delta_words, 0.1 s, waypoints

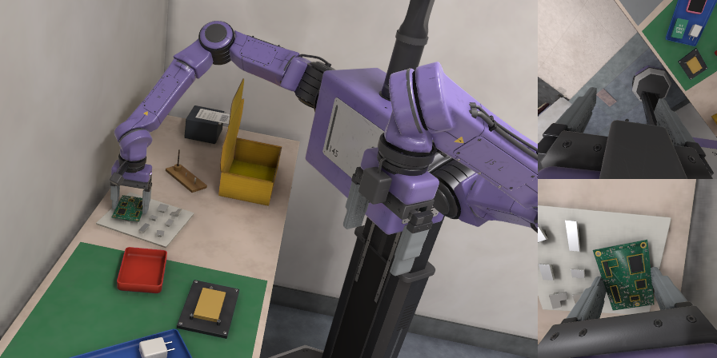R -235 893 1265, 0 100 0, -100 0 5, 71. L 218 443 617, 0 100 0, -50 0 87, 94. Base. Camera 918, 8 51 86, 99 -15 0

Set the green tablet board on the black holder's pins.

R right 12 up 49 near 15 tipaway 0 close 16 L right 0 B500500499
